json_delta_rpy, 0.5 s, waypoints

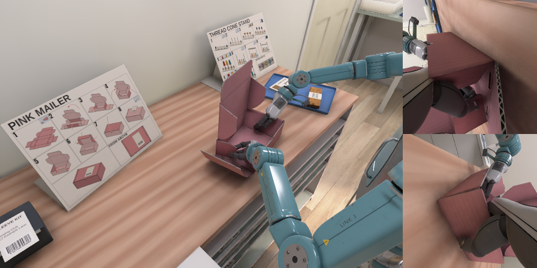R 542 -73 22, 44 18 -88, -19 98 10, 21, tips 16 34 122, 21 71 125, 4 68 126. L 523 132 26, 79 16 -60, -13 99 9, 0, tips 15 -39 124, 21 -53 125, 4 -49 124. Base. Camera 157 703 698, 51 -56 -65, -74 -67 0

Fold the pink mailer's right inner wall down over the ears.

{"right": {"position": {"x": 3.1, "y": -5.9, "z": 0.5}, "rotation": {"roll": 7.0, "pitch": 0.5, "yaw": 3.8}, "grip": 0.00, "thumb": {"thumb_x": 1.3, "thumb_y": 16.6, "thumb_z": -5.1}, "index": {"index_x": 0.1, "index_y": -19.0, "index_z": -5.3}, "middle": {"middle_x": 0.8, "middle_y": -15.5, "middle_z": -5.2}}, "left": {"position": {"x": -0.1, "y": -0.2, "z": -8.8}, "rotation": {"roll": 0.7, "pitch": -0.1, "yaw": 0.4}, "thumb": {"thumb_x": 4.5, "thumb_y": -27.8, "thumb_z": -13.0}, "index": {"index_x": -1.5, "index_y": 18.4, "index_z": -8.7}, "middle": {"middle_x": 0.7, "middle_y": 5.7, "middle_z": -3.5}}}
